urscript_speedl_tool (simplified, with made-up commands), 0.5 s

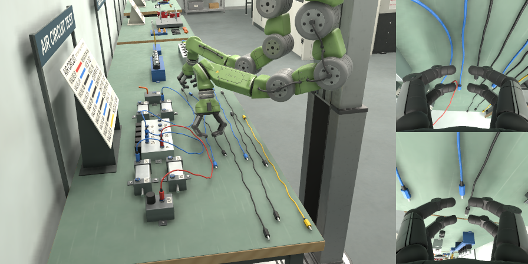R -69 660 1914, -13 93 34, -92 1 -38, 20, tips 19 -18 130, 18 18 131, -18 18 131, -18 -17 131. L 20 660 1302, 5 93 -36, 99 1 17, 20, tips 18 18 131, 18 -18 131, -18 -18 131, -18 18 131. Base. Camera 709, -2 44 90, 100 4 0

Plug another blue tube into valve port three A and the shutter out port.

right: speedl(in_tool([-0.001, -0.002, 0.000, 0.00, -0.01, -0.01]), a=5)
right: rq_move(214)
right: set_thumb([0.000, 0.000, 0.000])
right: set_index([0.000, 0.000, 0.000])
right: set_middle([0.000, 0.000, 0.000])
right: set_ring([0.000, 0.000, 0.000])
left: speedl(in_tool([0.000, 0.001, 0.002, 0.00, -0.01, 0.01]), a=5)
left: rq_move(216)
left: set_thumb([0.000, 0.000, 0.000])
left: set_index([0.000, 0.000, 0.000])
left: set_middle([0.000, 0.000, 0.000])
left: set_ring([0.000, 0.000, 0.000])
set_base([0.000, 0.000, 0.000])
